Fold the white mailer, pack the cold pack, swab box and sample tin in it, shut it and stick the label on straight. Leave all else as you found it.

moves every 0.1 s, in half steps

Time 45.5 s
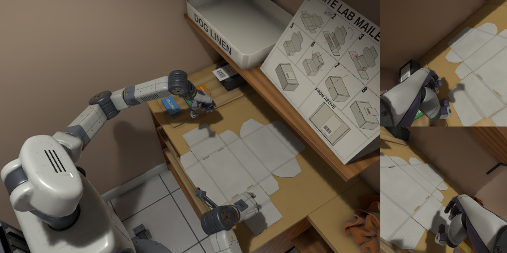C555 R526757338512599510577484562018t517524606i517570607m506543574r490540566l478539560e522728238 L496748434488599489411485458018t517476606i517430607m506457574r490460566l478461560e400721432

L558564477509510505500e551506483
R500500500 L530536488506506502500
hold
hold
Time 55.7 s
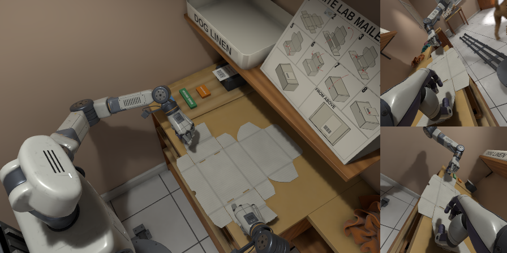C555 R521764330492598519463479590018t517523606i517570607m506543574r490540566l478539560e520712221 L473764412513598484439521577019t517477607i517430607m506457574r490460566l478461560e375729430

R456572534500506500500e506530525 L504574445499494502500
R472566526500504500500e505530524 L508568463
R487540513 L506540482
hold
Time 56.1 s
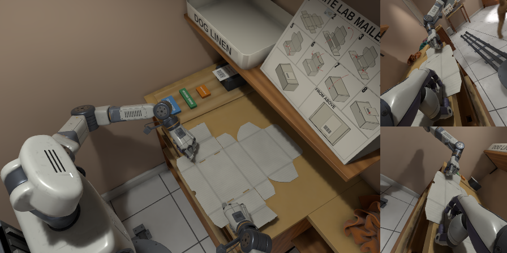C555 R515775335493598519466479592018t517523606i517570607m506543574r490540566l478539560e521717225 L474775404513598484437521575019t517477607i517430607m506457574r490460566l478461560e374734428

hold
hold
R498510503 L501508496500498500500
R495516509 L503516490
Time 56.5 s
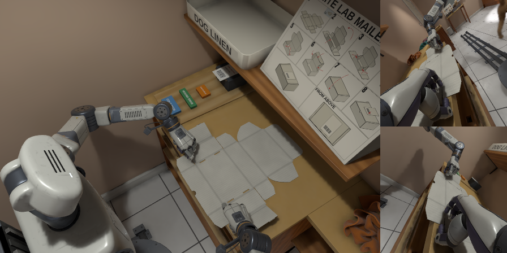C555 R514775335493598519466479592018t517523606i517570607m506543574r490540566l478539560e521717225 L474775404513598484437521575019t517477607i517430607m506457574r490460566l478461560e374734428

R493516512 L505514486
R493506512 L507506488
R495502509
L503504492
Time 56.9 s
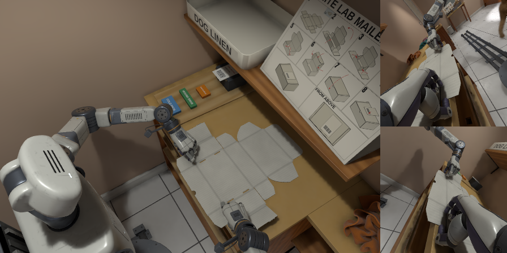C555 R513777337493598519466480592019t516522606i517570607m506543574r490540566l478539560e522718227 L475777402513598485436520574019t517477607i517430607m506457574r490460566l478461560e375735427

R496498505t501502500 L502500494t500499500
R496494505 L504496495
R496488505 L504490495t501498499
R496480505502500501500 L503482492t501497499
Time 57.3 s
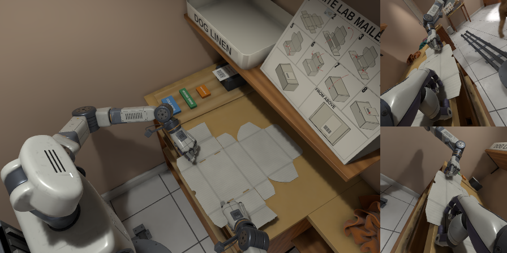C555 R513776337493598519466480592020t517522607i517570607m506543574r490540566l478539560e522718227 L475776402513598484436520574020t516478607i517430607m506457574r490460566l478461560e375735427

R494468508508500503500t501504499 L505470491496500495500
R492460514514500505500t501504498 L507462485490500490500t501496498
R487454520520500507500t501505498 L511454479484500485500
R484452528525500510500 L516454469478500483500t501495498
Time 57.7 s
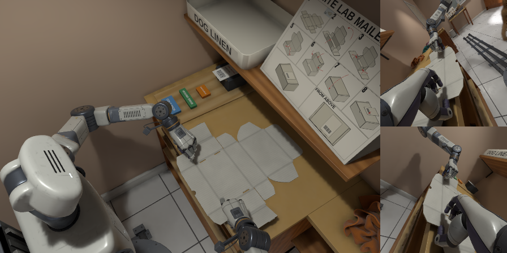C555 R512769339491596526466473590021t517521607i517570607m506543574r490540566l478539560e521717226 L476769400518596480437527573021t516479607i517430607m506457574r490460566l478461560e374734428

R478456536529500512500t501506498 L522458461475500480500t501494498
R474468543530500513500t501506499 L526468457475500480500
R471484551525506510500 L531484450478494483500t501496501
R471500554518512506500e508518526 L534500446485488486500t501499502
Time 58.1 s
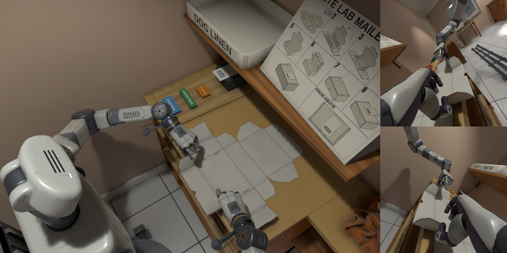C555 R508761347485589543469455584014t517528603i517570607m506543574r490540566l478539560e520720226 L481761392530589466441545567014t518472603i517430607m506457574r490460566l478461560e374738425

R471516554506516502500t500499501e521498539 L533516447495484496500t500502503e507516490
R475526549496516499500t499496502e528486549 L531526453502484504500
R476524545490516497500t499496502e521502551 L529524459508482509500t499503502
R479530537487520497500t500496503 L524530465510480510500
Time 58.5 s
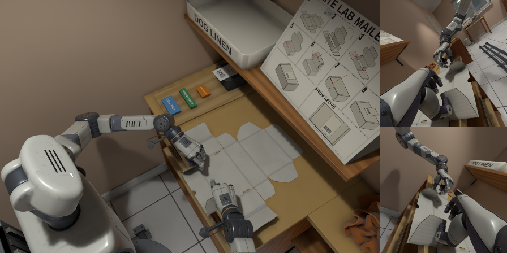C555 R503765357489589544478455587016t517526605i517570607m506543574r490540566l478539560e525720235 L487765383532589469434545560016t518474606i517430607m506457574r490460566l478461560e377740424

R488538526487526497500 L517538478508476509500t499503501
R499542514490526497500t500498502 L510544490507476508500
R505540506491516498500 L505542496505484506500
R504532501491506498500 L500530500506494505500
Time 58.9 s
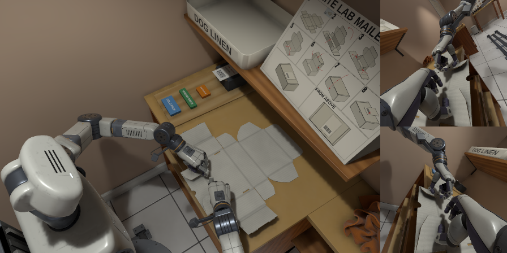C555 R502773360496593538490462592018t517524607i517570607m506543574r490540566l478539560e522730239 L490773381531593478424538552018t517476607i517430607m506457574r490460566l478461560e378742423

R503518500t500499500 L499518502
R505492491500496500500 L493494510502504501500
R515454474504488501500t500498500 L485456526497512498500
R524424455506480499500t500498500 L474426543495522496500
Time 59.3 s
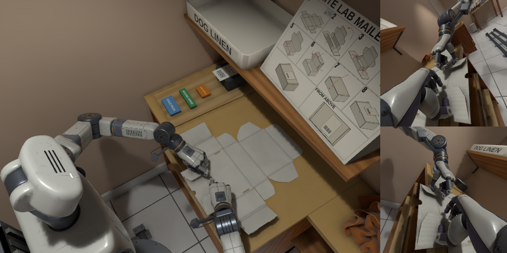C555 R503771358495593536488464592018t517524607i517570607m506543574r490540566l478539560e523727238 L488771383529593479424536554018t517476607i517430607m506457574r490460566l478461560e378740424

R530422445501474498500 L465422552498528499500
R533440444496474499500t500500499e502438458 L466438554503528502500
R557456465491478498500t500501499e500470480 L496456568507522508500t500500499
R581470489488484499500 L533470578508514509500
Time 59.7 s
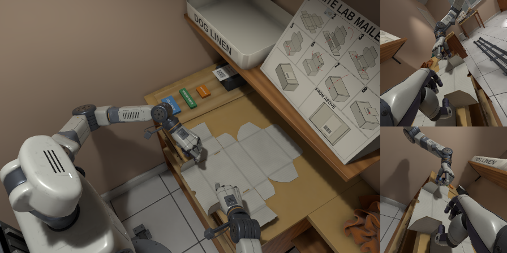C555 R509759348491594533473465590019t517523606i517570607m506543574r490540566l478539560e525713230 L483758393525594476435535567019t516477607i517430607m506457574r490460566l478461560e377733429

R606484513488496499500 L564486587507504510500
R617496525488504499500 L579498591508494509500
R616510529488510496500 L581510588508490509500
R616518529488510496500 L581520585510488507500e588480494
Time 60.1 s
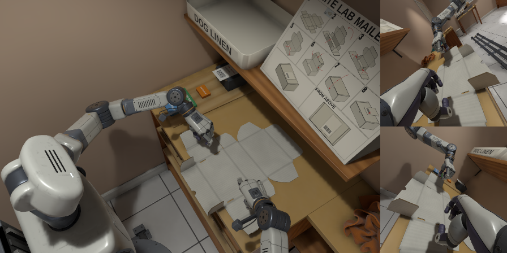C555 R531757352492596526473473592018t517524606i517570607m506543574r490540566l478539560e528714238 L496757410519596480432527568019t517477606i517430607m506457574r490460566l478461560e393730429

R612534528491510495500 L579536584508490506500e588482487
R605552528494508498500 L576552579506492505500e589486480
R585574527494506498500 L566574561505494504500
R563588526 L554588541506494502500
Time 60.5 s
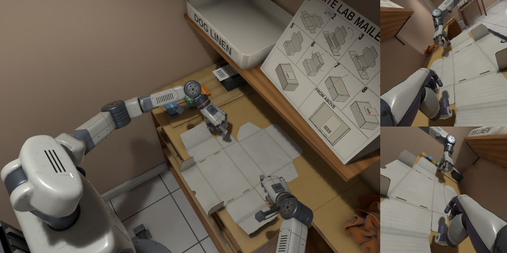C555 R551766357494597521477478595018t517524606i517570607m506543574r490540566l478539560e530718250 L510766425516597484428523565019t517477606i517430607m506457574r490460566l478461560e411728426

R535568517497504498500 L533570520
R512534507 L514534508
L502506501
hold
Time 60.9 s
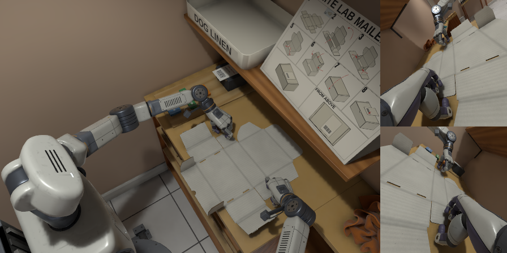C555 R555775359495598520479479595018t517524606i517570607m506543574r490540566l478539560e529722255 L514775428516598486427521564019t517477606i517430607m506457574r490460566l478461560e417729422

hold
R499510504e500496503 L504510498
R497516508 L506518492
R494512511 L507516488500502500500
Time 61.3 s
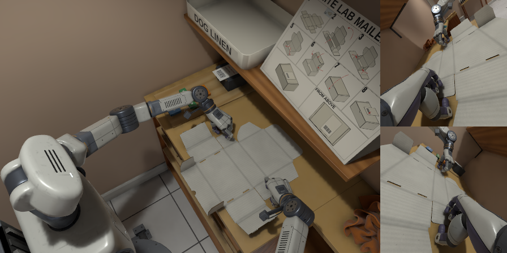C555 R555777360496598520479479596018t517524606i517570607m506543574r490540566l478539560e529722256 L515776427516598486427521565019t517477606i517430607m506457574r490460566l478461560e417730421

R491506511 L507508488
R494502508 L506504492
R497502508 L505502494499500502500
R497498508t501501500 L505500494t501498500
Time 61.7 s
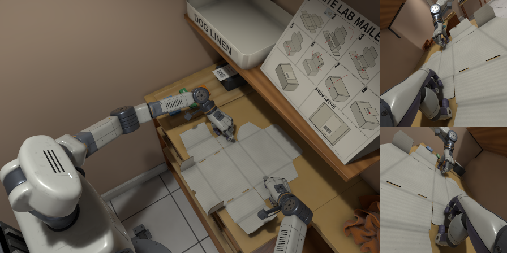C555 R554777361496598520479480596019t516523606i517570607m506543574r490540566l478539560e529722257 L515777426516598487427520565020t516478606i517430607m506457574r490460566l478461560e418730421

R497494508 L505496494
R495488506 L505488494t502498500
R495480506502500501500 L505480494498500499500t502497500
R493468510507500500500t501503499 L506470489495500494500
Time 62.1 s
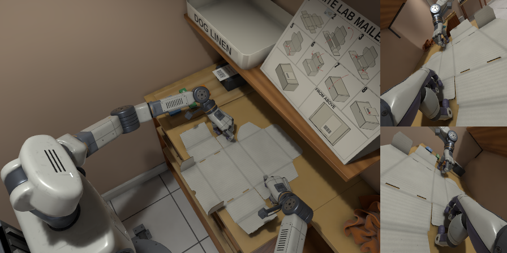C555 R554775361496598520479480596020t516522607i517570607m506543574r490540566l478539560e529721256 L516775426515598487427520565021t516479608i517430607m506457574r490460566l478461560e418729421

R490460513513500503500 L508462486490500490500t502496499
R487454520522500504500t502504498 L511454479485500483500t502495498
R481454528527500508500 L516452469480500480500t502494497
R476458537531500509500t502505498 L520458460480500477500t502493498
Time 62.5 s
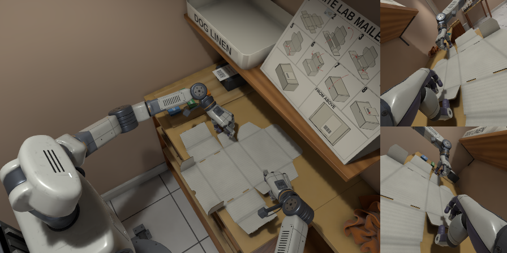C555 R552766364494595531479468592019t516523606i517570607m506543574r490540566l478539560e529722254 L517766423524595479429532563020t516478606i517430607m506457574r490460566l478461560e416730422

R473466545530500508500t502504500 L525468454479500479500
R469484550526500505500e492526514 L530484448482500481500t502496500
R467500556518502503500 L535502441485498486500
R463526568502508501500t501499502 L540526435497492498500t501501501e509522482
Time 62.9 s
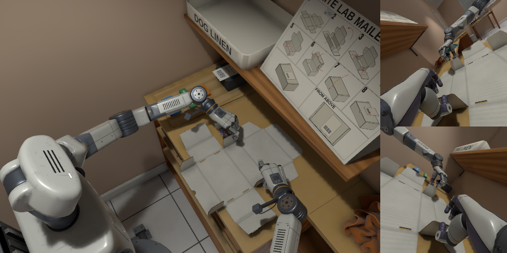C555 R547761373490588547481452586013t518529604i517570607m506543574r490540566l478539560e527726256 L523761414536588469434548558013t518471603i517430607m506457574r490460566l478461560e416735419

R462546572487516500500t500496502 L543544434507484510500t500503503e510512487
R475548556484524498500t500497502 L534548453512476514500t499503503
R488546529487526497500 L519548475510474510500t499504502
R497540508490518497500t500498501 L506542492507480508500t499504502
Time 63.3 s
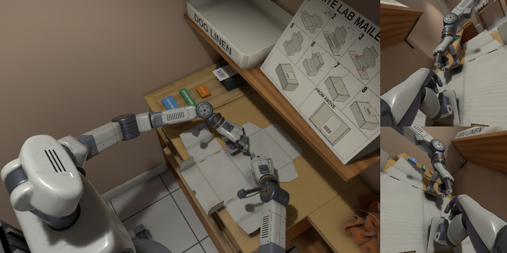C555 R542770383496592540493460591017t518525607i517570607m506543574r490540566l478539560e529724264 L529770405533592478424540551016t518474606i517430607m506457574r490460566l478461560e417737417

R502534501491508498500t499498501 L501536498505490506500t499503501
R503524500 L500522503504498505500
R501508498t499498500 L500506503500502503500t499502500
R505478491502490501500 L493480510498512499500
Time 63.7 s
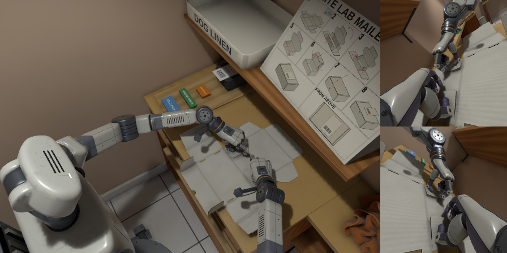C555 R542774383499593536496464593017t517524607i517570607m506543574r490540566l478539560e529723265 L529774404530593481420536549017t517475607i517430607m506457574r490460566l478461560e417737417

R511450479504480501500t499498500 L487452520496522495500
R520436460504476501500 L476436537498524496500
R525438444500478500500e505480464 L468438548500520500500
R531440440496484499500t500501500e508468463 L465438556502514504500t500499499
